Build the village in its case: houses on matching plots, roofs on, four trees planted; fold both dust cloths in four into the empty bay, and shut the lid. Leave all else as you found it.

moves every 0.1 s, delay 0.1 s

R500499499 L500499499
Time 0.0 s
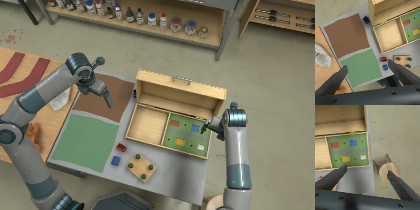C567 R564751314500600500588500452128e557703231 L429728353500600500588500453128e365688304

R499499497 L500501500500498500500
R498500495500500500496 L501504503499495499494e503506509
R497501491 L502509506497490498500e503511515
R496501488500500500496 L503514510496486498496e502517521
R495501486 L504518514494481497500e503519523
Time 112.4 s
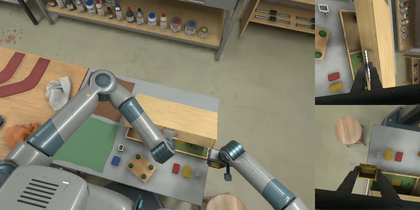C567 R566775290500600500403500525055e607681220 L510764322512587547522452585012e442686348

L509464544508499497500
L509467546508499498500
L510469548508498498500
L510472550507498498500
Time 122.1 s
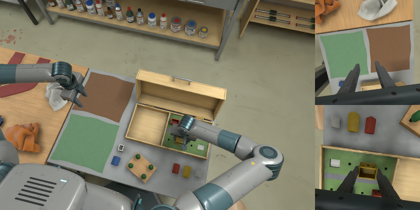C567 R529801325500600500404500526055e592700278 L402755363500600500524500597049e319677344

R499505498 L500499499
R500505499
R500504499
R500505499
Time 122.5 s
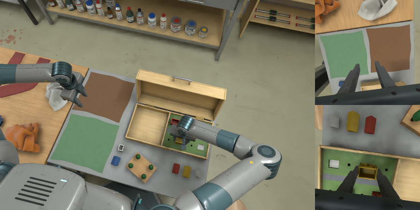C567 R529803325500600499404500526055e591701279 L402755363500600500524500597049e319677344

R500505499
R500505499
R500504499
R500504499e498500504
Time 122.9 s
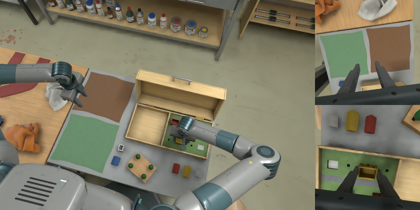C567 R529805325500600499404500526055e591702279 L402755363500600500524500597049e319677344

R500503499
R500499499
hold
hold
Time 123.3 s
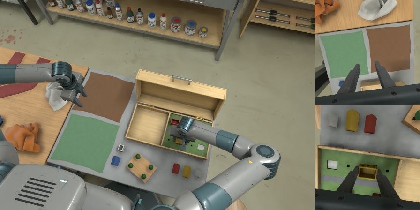C567 R529805325500600500404500526055e591701280 L402755363500600500524500597049e319677344

hold
hold
hold
R500499499500500500513
hold
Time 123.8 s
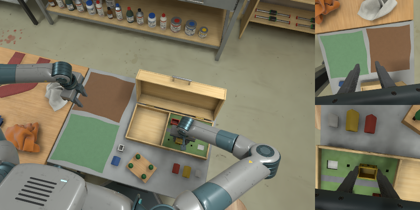C567 R529805325500600499404500526068e591701280 L402755363500600500524500597049e319677344

hold
hold
R499490499
R499479499
R498464499500499500500
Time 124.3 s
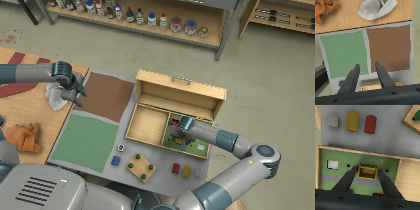C567 R529804325500600499404500526068e591701280 L402755363500600500524500597049e319677344

R496454499500498500497
R486452498500492500500
R475457496500486500500
R464469495500480500500
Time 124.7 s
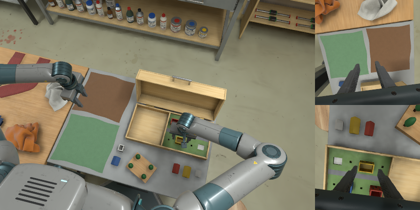C567 R526790325500600500402500520065e592694280 L402755363500600500524500597049e319677344

R458482495500477500500
R455492494499475500500
R454497494500475500496e475503536
R454499494500475500500e473502537
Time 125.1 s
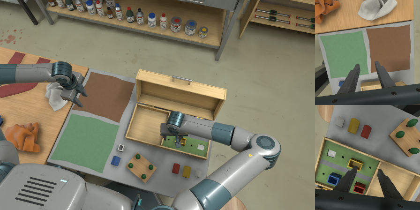C567 R512786323500600500400500495063e586694290 L402755363500600500524500597049e319677344

R454499494500475501496
R454499494500475501500
R454499494500475500500
R454500493500475500500
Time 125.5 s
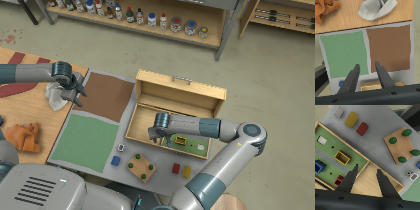C567 R500786322500600500404500472059e580694298 L402755363500600500524500597049e319677344

R454500493500475500496
R455500493500475500500e462502534
R455499493500475501500
R455499494500475501500
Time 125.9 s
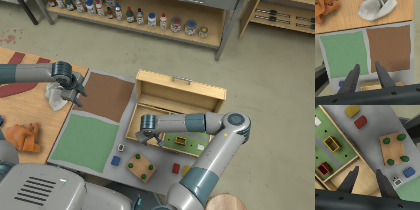C567 R486786320501600500415500448055e568696308 L402755363500600500524500597049e319677344

R454499494500475501497
R454499494500475500500
R454500494500475500500
R454500494500475500500e454500526
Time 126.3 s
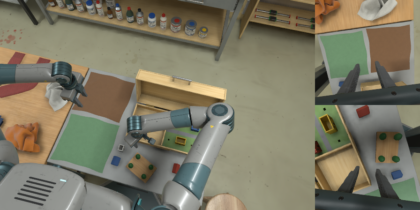C567 R472786318500600500432500427052e556697318 L402755363500600500524500597049e319677344

R455500494500475501496e454499523
R455500493500475501500e454499521
R456502493500475501500e454499519
R457509493500476501500e454505516
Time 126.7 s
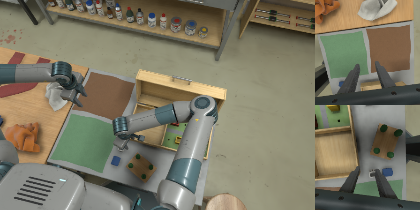C567 R456786317500600499456500410048e537697327 L402755363500600500524500597049e319677344

R461517494501479501500e458510512
R472527496501485500500e469519506
R483533497501491500500
R493533498500495500500
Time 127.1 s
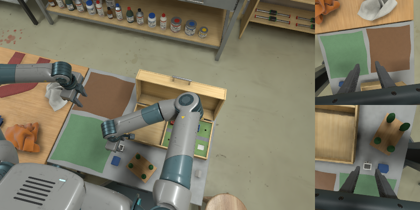C567 R446793315500600500474500403048e526701330 L402755363500600500524500597049e319677344

R498527498500498501500
R500517499
hold
R500503499
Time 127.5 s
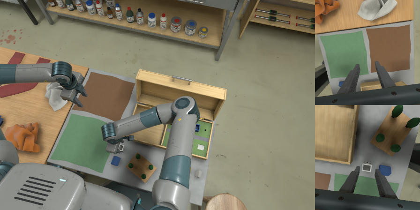C567 R445800315500600500476500403048e525706329 L402755363500600500524500597049e320677344

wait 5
R501499498
hold
hold
hold
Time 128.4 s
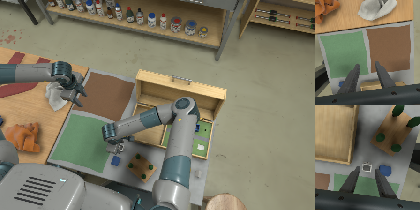C567 R445800315500600500476500403048e525707328 L402755363500600500524500597049e319677344

R502503499
R502508499
R502515499
R502520499
R502521500
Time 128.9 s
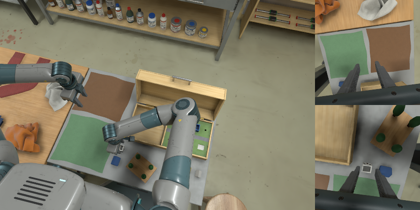C567 R446802315500600500476500403048e525708328 L402755363500600500524500597049e319677344

R502520500501500499500
R501516499
R501512499
R501507499
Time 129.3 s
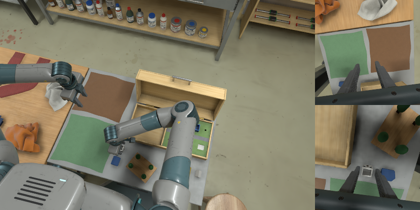C567 R446809315500600500476500403048e524713327 L402755363500600500524500597049e319677344

hold
hold
hold
hold
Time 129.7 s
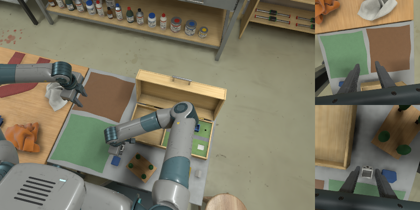C567 R446811315501600500476500403048e524714326 L402755363500600500524500597049e319677344

R500500499500500500495
hold
hold
R501499499500500500495
hold
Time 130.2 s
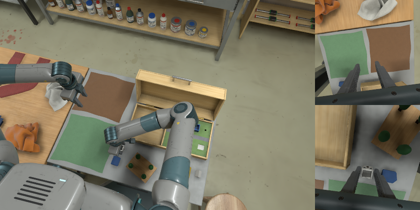C567 R446811315501600500476500403038e524714326 L402755363500600500524500597049e319677344

R501499499500500500495
hold
R500499499500500500495
hold
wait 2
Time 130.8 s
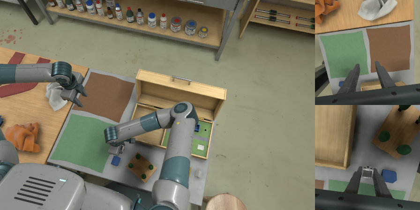C567 R446811315501600500476500403034e524714326 L402755363500600500524500597049e319677344

hold
R501490499
R501479499e503484505
R501464499e504475507
R502453499e506466509
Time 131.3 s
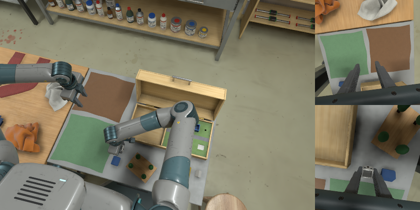C567 R446806315500600500476500403034e525710327 L402755363500600500524500597049e319677344

R507444499500502500500e512463507
R515441499500505500500e520459505
R530450498500512500500
R545464498499518500500
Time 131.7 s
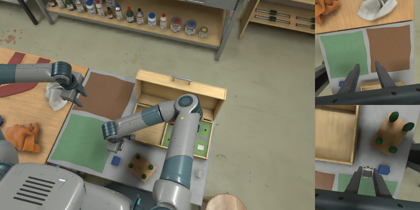C567 R449789316500600501472501404034e530699329 L402755363500600500524500597049e319677344

R555480498499522500500
R560490499499524500500
R562496499500524500500e562495469
R562498499500525500500e560493466
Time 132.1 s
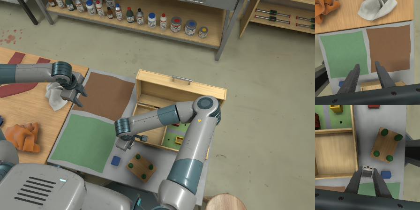C567 R467784316500600500449500414034e548696322 L402755363500600500524500597049e319677344

R562499499500525499500
R562499499500525499500
R561498499500525500500
R562498499500525500500
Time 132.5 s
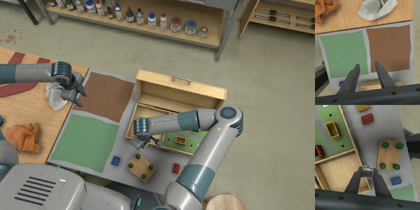C567 R485784316500600500429500430034e567694310 L402755363500600500524500597049e319677344

R562499499500525500500e551492451
R562499499500525499500
R562499499500525499500
R561499499500525499500
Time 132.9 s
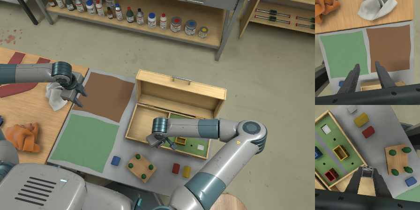C567 R502784316500600500414500449034e579692299 L402755363500600500524500597049e319677344

R561499499500525500500
R561499499500525500500e534490447
R562499499500525500500
R562498499500525499500
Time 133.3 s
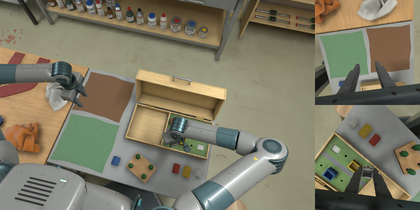C567 R523784317499600499403499476034e594689278 L402755363500600500524500597049e319677344

R561498499500525499500
R561498499500525499500
R561500499500524499500e516493457
R560503499500524500500e513493461
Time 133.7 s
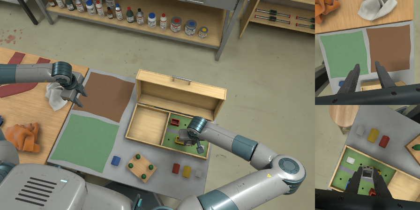C567 R540784317500600499400500499034e599687267 L402755363500600500524500597049e319677344

R553514500501521499500
R542527500501517500500
R527537499500511499500
R514540499
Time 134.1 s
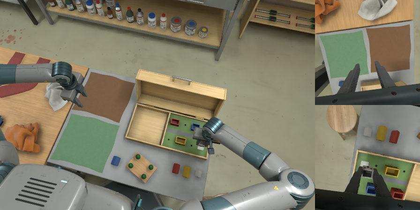C567 R556790317499600499403499523034e603688255 L402755363500600500524500597049e319677344

R505535499
R501528499
R500517499
R500509499501500500500
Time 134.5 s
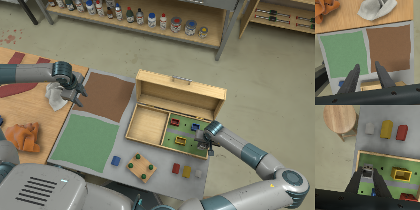C567 R558800317500600499403500524034e602691257 L402755363500600500524500597049e319677344

hold
hold
hold
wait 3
R498499500
